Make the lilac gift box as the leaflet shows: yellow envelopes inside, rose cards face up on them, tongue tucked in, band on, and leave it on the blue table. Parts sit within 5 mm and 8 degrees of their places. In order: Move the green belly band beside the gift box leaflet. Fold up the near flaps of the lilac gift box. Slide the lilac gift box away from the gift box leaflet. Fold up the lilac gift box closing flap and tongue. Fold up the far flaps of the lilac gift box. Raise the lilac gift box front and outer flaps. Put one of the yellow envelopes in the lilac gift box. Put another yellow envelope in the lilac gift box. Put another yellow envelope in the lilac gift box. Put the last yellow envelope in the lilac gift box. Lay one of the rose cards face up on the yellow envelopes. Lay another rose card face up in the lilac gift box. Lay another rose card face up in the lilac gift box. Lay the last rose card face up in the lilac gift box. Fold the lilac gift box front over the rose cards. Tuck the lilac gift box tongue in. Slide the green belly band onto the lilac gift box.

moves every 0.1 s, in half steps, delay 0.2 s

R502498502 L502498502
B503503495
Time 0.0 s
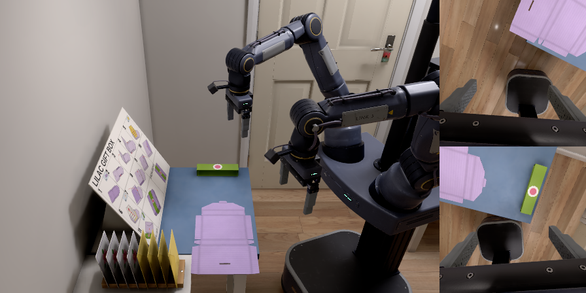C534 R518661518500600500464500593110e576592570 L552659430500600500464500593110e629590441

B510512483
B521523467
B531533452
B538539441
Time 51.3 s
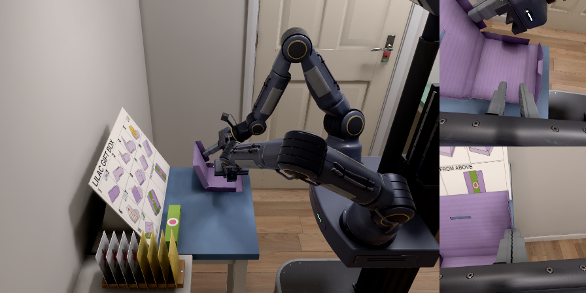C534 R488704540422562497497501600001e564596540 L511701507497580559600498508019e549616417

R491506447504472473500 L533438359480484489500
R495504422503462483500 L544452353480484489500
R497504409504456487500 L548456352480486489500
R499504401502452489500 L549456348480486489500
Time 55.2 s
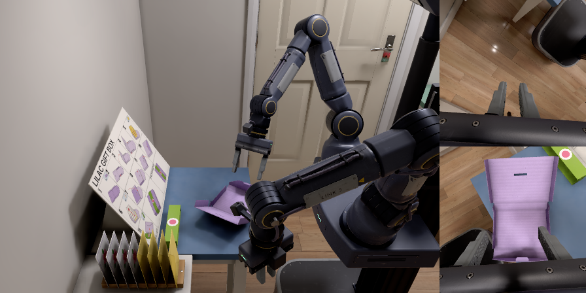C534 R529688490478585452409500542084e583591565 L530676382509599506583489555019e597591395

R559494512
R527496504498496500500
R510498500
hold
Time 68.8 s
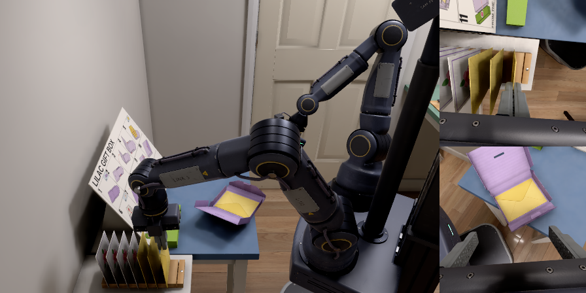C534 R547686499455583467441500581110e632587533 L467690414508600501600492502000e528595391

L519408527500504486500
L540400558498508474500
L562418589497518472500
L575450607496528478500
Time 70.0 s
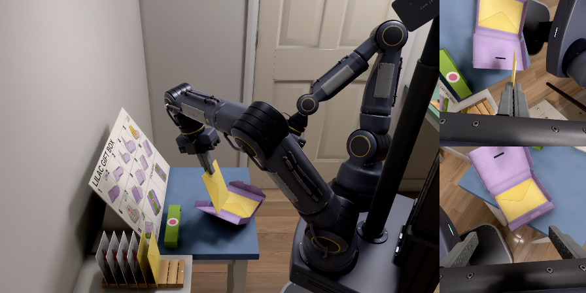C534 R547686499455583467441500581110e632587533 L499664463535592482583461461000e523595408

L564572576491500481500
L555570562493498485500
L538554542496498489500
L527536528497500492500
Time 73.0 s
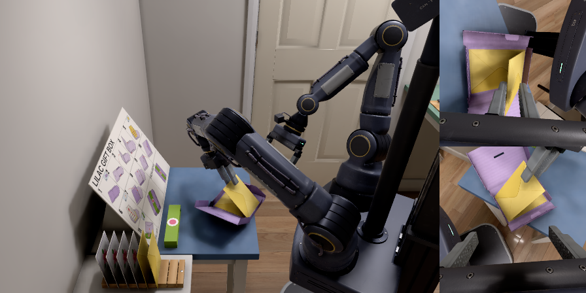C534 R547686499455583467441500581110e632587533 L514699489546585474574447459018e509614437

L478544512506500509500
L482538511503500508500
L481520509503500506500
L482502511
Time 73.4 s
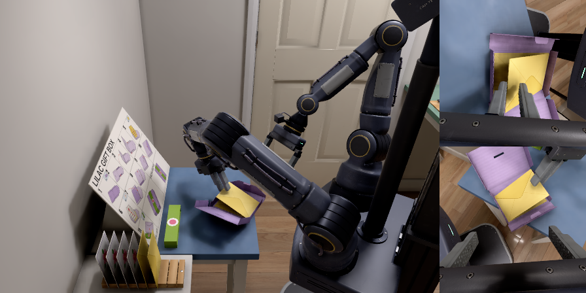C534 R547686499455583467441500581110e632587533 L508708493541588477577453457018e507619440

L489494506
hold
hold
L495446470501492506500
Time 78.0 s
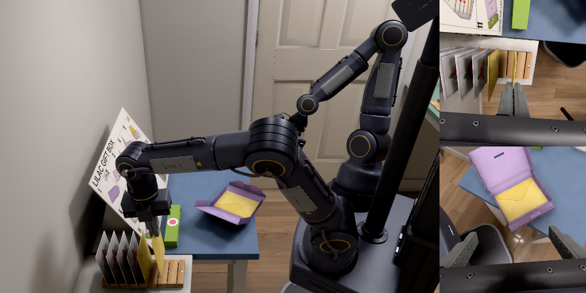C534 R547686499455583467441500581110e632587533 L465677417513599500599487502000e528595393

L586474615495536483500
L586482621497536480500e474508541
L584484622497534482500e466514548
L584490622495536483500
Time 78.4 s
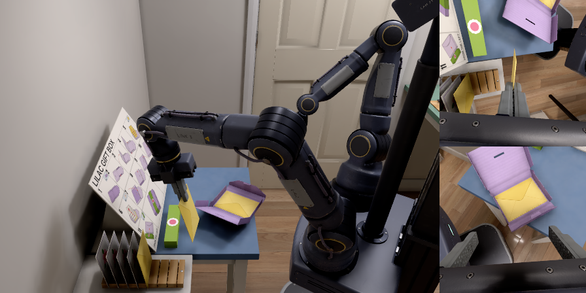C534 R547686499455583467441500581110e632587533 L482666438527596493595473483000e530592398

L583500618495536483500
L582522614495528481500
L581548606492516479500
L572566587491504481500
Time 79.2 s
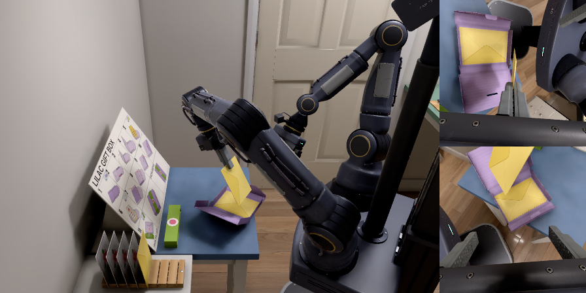C534 R547686499455583467441500581110e632587533 L513676482546585474574447459000e515604428

hold
L502500500
L502498498500500500500
hold
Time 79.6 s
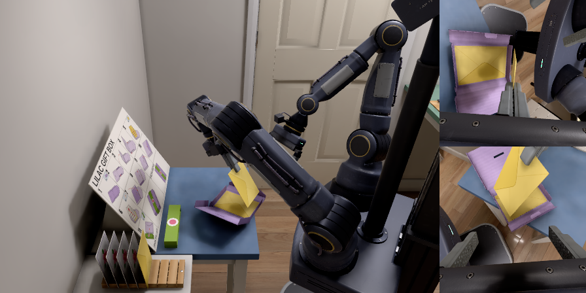C534 R547686499455583467441500581110e632587533 L518683488550582472572443460000e512609434

L502514498
L504538497
L505554495
L509550494
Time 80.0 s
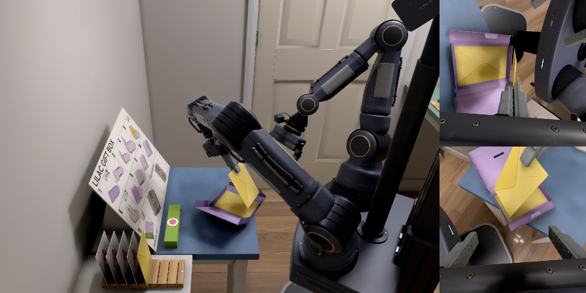C534 R547686499455583467441500581110e632587533 L518685488550582472572443461000e512609434

L507534495
L506518497
L502506498500500500518
hold
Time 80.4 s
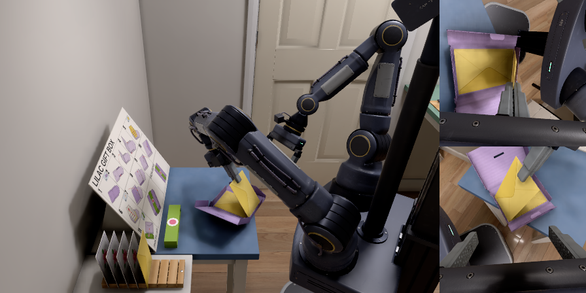C534 R547686499455583467441500581110e632587533 L519694487550582472572442461000e510612436

hold
hold
hold
hold
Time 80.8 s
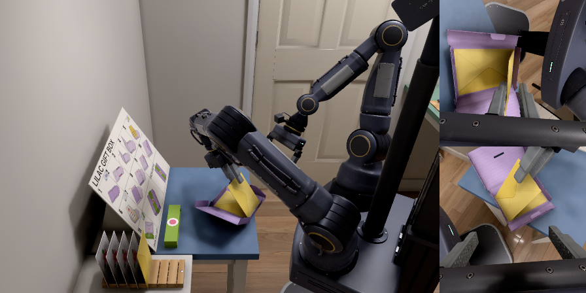C534 R547686499455583467441500581110e632587533 L519695487550582472572442461018e510612436

L494502503502500502500
L483510509503500506500
L474522515506500509500
L467534518506500509500
L465540520506500509500
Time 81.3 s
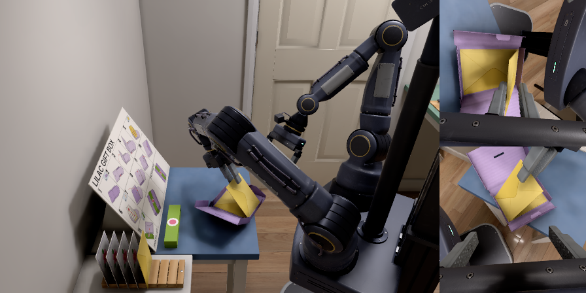C534 R547686499455583467441500581110e632587533 L517696488548583473573445460018e510613436

L467544518506500509500
L474544515506500509500
L479544510506500509500
L483530509
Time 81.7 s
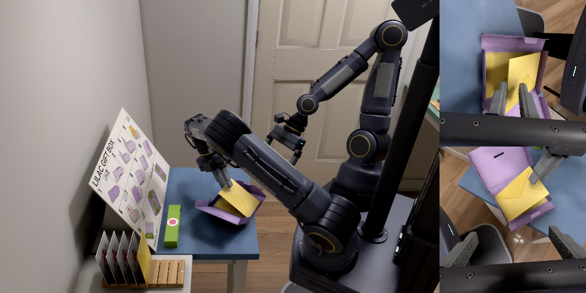C534 R547686499455583467441500581110e632587533 L510705492543587476576451458018e508617440

L481510509503500504500
L483496509
hold
hold
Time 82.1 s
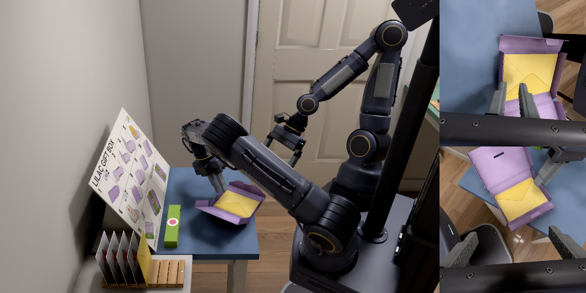C534 R547686499455583467441500581110e632587533 L506710494540589478578454457018e506621442

hold
L495446468501492506500
L485394438502484512500
L474374407505480515500
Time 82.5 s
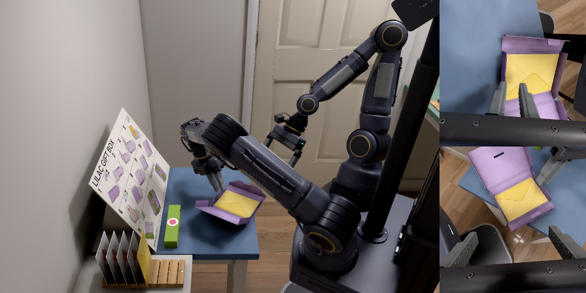C534 R547686499455583467441500581110e632587533 L505709495540589478578455457018e506621442

L464394395504478513500
L449420379502478514500
L439442368502480514500
L434458361502480514500
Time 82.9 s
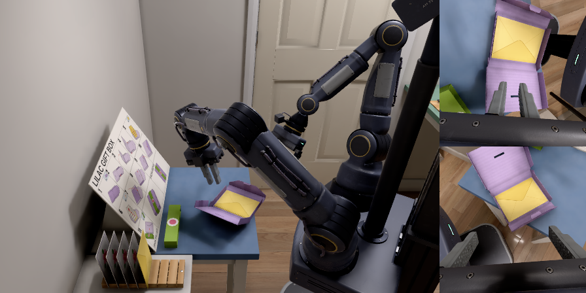C534 R547686499455583467441500581110e632587533 L499686476533593487588465468018e514604423

L432464359502480512500
L430468362502480512500
L426470364502480514500
L415478370503480516500
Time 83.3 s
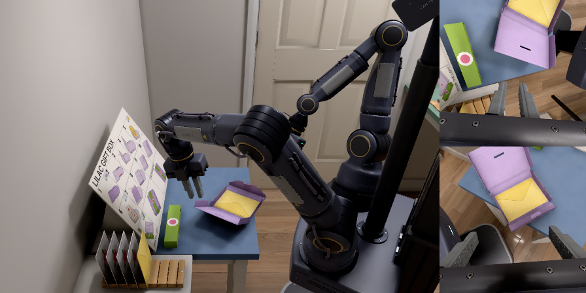C534 R547686499455583467441500581110e632587533 L486678448526596493594473481018e524595404

L405492384502480514500
L391510405502480514500
L393524433502484512500
L420532459502488510500
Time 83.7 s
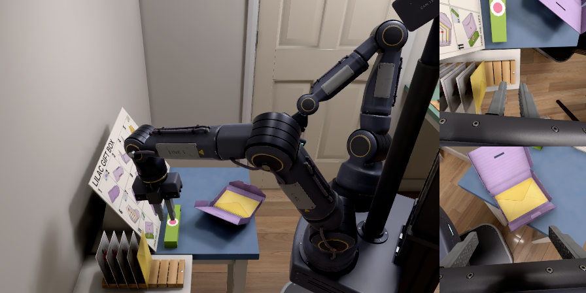C534 R547686499455583467441500581110e632587533 L467674422517599498598483494018e528594395

L454534477
L483536493501496506500
L502540500501498506500
L513542502499500506500
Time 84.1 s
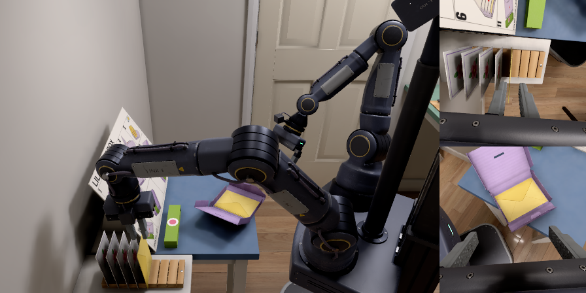C534 R547686499455583467441500581110e632587533 L453681414512599500599488501018e519601394

L513538502499500506500
L509524503
hold
hold
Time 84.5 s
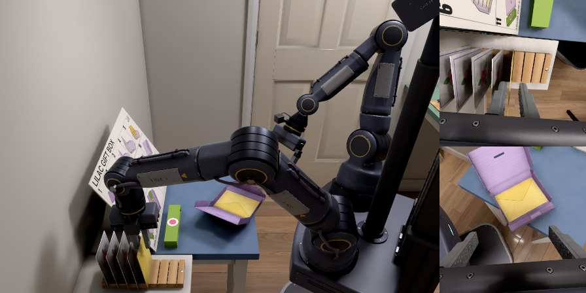C534 R547686499455583467441500581110e632587533 L454689414508600500600492502018e519601394

hold
L502498500500502500482
hold
L502498500500500500500
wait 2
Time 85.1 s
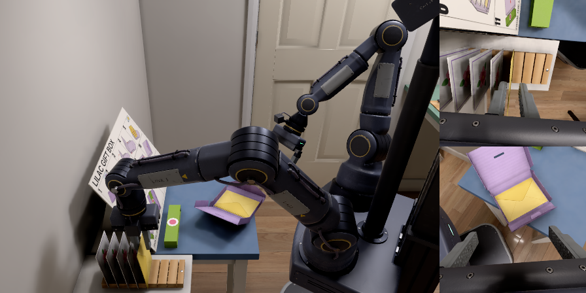C534 R547686499455583467441500581110e632587533 L454690414508600500600492501015e519601394

hold
L502482500
L500452500
L524424510501500494500
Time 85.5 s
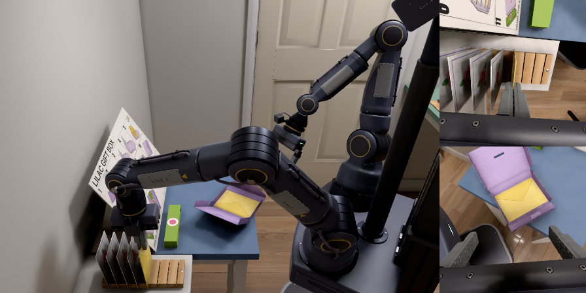C534 R547686499455583467441500581110e632587533 L454690414508600500600492502000e519601394

L571410526501500484500
L606416553498506478500
L615432578496518478500
L609454603496530478500
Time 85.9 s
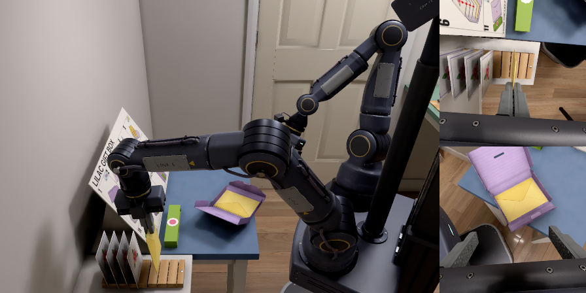C534 R547686499455583467441500581110e632587533 L462675417514599501599486502000e525597394

L597472615497534480500
L590480625495536481500
L586482625495536483500e470512548
L586486625495538483500
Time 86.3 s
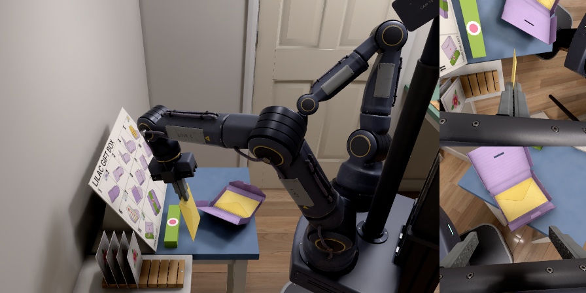C534 R547686499455583467441500581110e632587533 L483666438527596494595472483000e530592398

L588496623497538482500
L587516617495530481500
L584544610492516479500
L575566597490506479500
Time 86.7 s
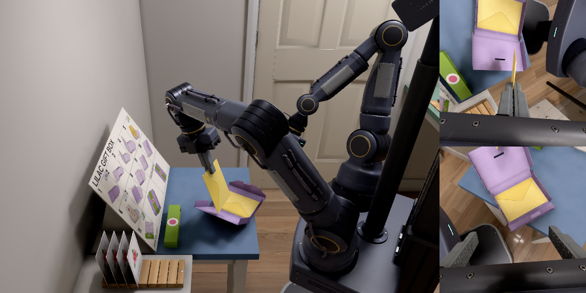C534 R547686499455583467441500581110e632587533 L500665464535592482583460460000e524595409

L564576580491502481500
L551568560493500485500
L537550538496498489500
L520528521499498494500
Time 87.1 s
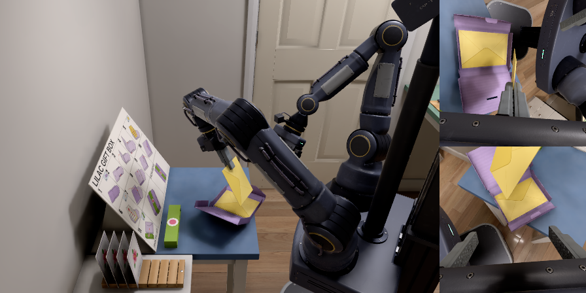C534 R547686499455583467441500581110e632587533 L514678484547584473574446459000e515604428

L510512509
L502502502500500500500
hold
L500498498
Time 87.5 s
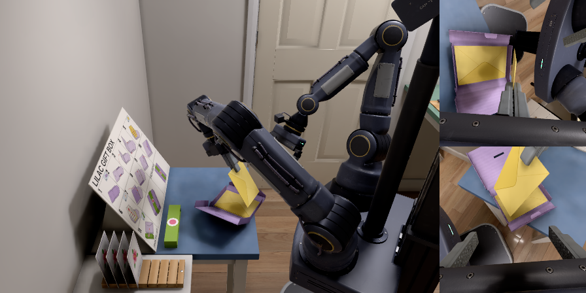C534 R547686499455583467441500581110e632587533 L518683488550582472572443460000e513608434

L501512496
L503536495
L507552495
L509550494
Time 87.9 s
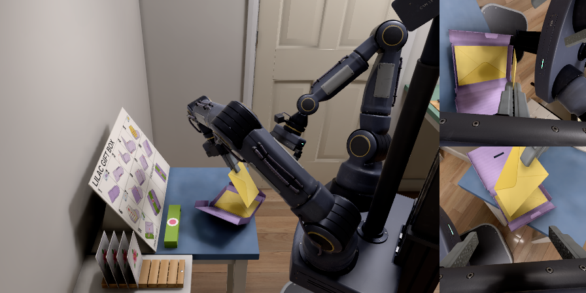C534 R547686499455583467441500581110e632587533 L518685488550582472572443460000e513609435

L507532495
L504516497
L502506498500500500518
hold
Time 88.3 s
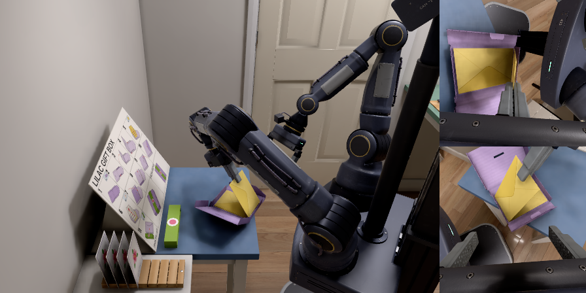C534 R547686499455583467441500581110e632587533 L519694487550582472572443460000e511612436

hold
L502498500
hold
hold
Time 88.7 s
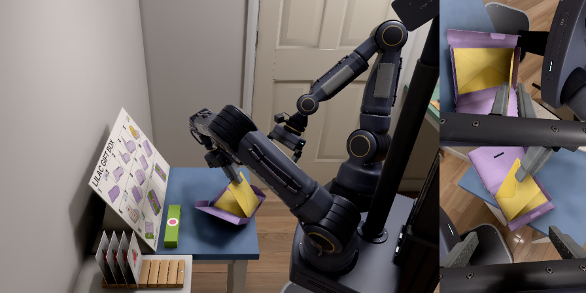C534 R547686499455583467441500581110e632587533 L519695487550582472572442461018e510612436

L494502503502500502500
L483510509505500505500
L472522515505500507500
L467534518504500510500
L465542518506500509500
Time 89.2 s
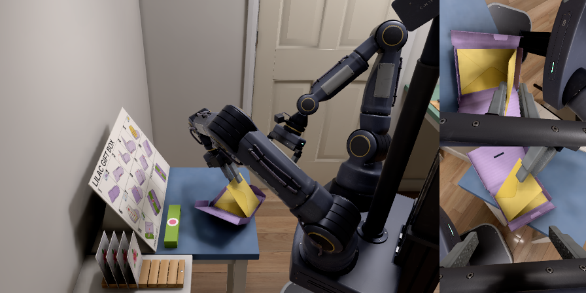C534 R547686499455583467441500581110e632587533 L518695488549583473573444460018e510612436

L468546518506500509500
L472546513506500509500
L480544512506500509500
L481530509503500508500
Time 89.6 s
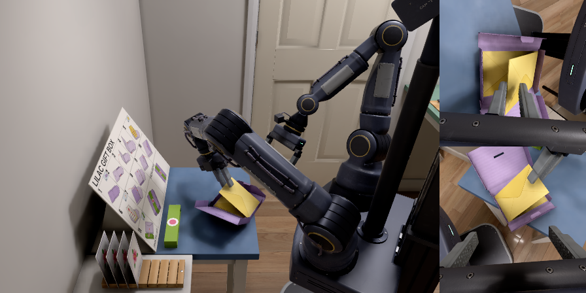C534 R547686499455583467441500581110e632587533 L511704492544587476576450458018e508617440

L481510509
L485496509
L492494503
hold
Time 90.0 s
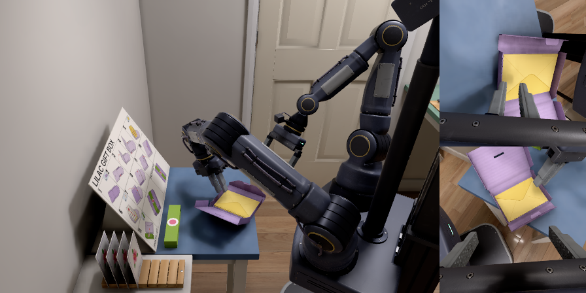C534 R547686499455583467441500581110e632587533 L506710494540589478578454457018e507621443

hold
hold
hold
L495444468503492506500
L485390434504484511500
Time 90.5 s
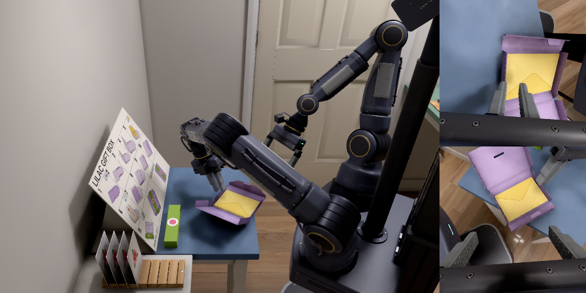C534 R547686499455583467441500581110e632587533 L505709495540589478578454457018e507621443

L471370403505478515500
L463392387502478514500
L446420371502478514500
L436444363502480514500
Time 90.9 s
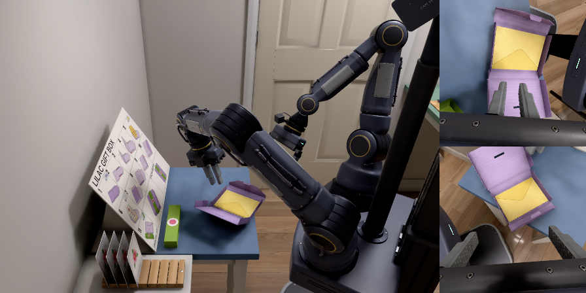C534 R547686499455583467441500581110e632587533 L501690481534593484586462465018e512607429

L429458356504480511500
L427464354504482511500
L425468357502480514500
L419472360502480514500
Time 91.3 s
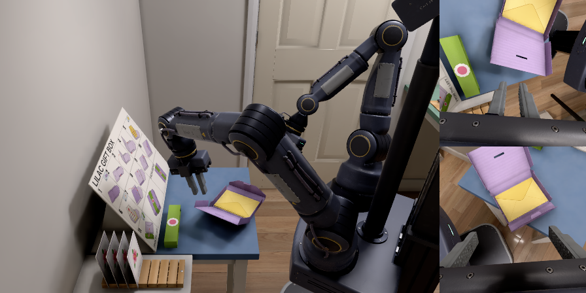C534 R547686499455583467441500581110e632587533 L488679453528596492593471477018e522596407

L404484374502480514500
L385500394502480514500
L371518419502480514500
L377528444502482514500
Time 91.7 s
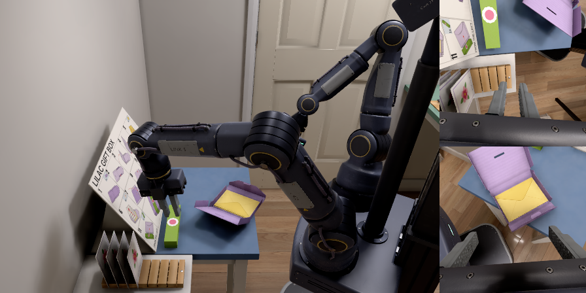C534 R547686499455583467441500581110e632587533 L470674426519598497598481491018e528594396

L407534465502488510500
L446534481499494506500
L481536495499498506500
L502538502499498506500
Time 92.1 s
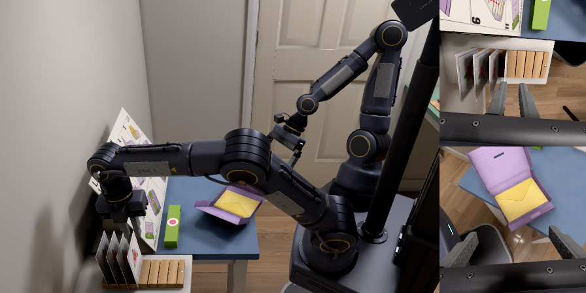C534 R547686499455583467441500581110e632587533 L448680414513599500599487501018e516603396

L513540502501500506500
L511538502501500506500
L508524501
L504508501
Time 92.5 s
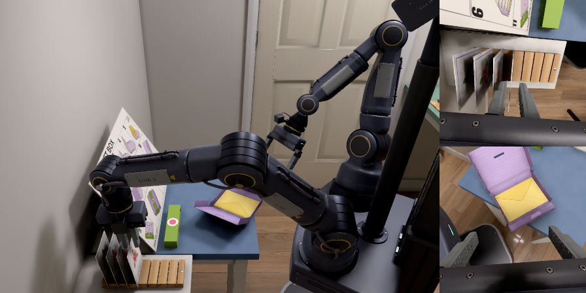C534 R547686499455583467441500581110e632587533 L447689413509600500600491502018e514605396

hold
L502498502
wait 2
L502498500500500502482
hold
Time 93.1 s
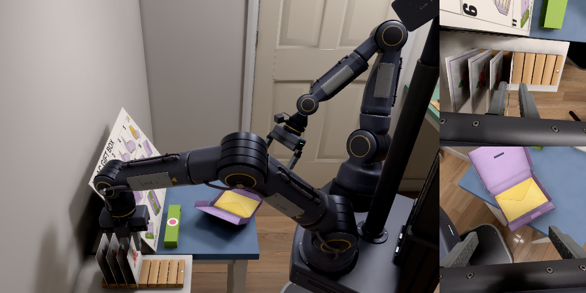C534 R547686499455583467441500581110e632587533 L448691414508600500600492502018e515605395

hold
hold
hold
hold
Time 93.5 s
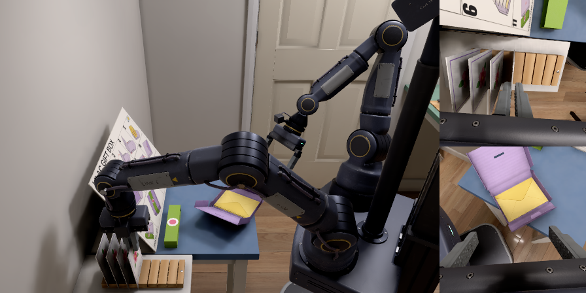C534 R547686499455583467441500581110e632587533 L448691414507600500600493502001e515605395

L502482500
L500452500
L528426507499500496500
L582418518500500486500
L624422540499504480500
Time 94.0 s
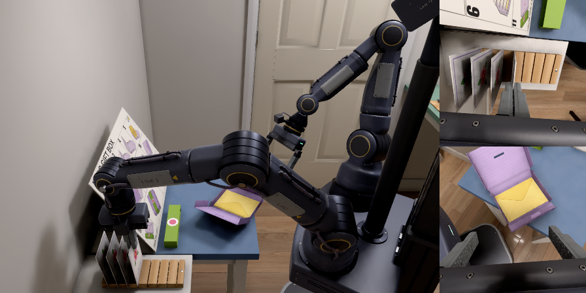C534 R547686499455583467441500581110e632587533 L448687414507600500600493502000e516604395

L632434563498512478500
L625450588496522478500
L610468611496532478500
L598478625495538481500
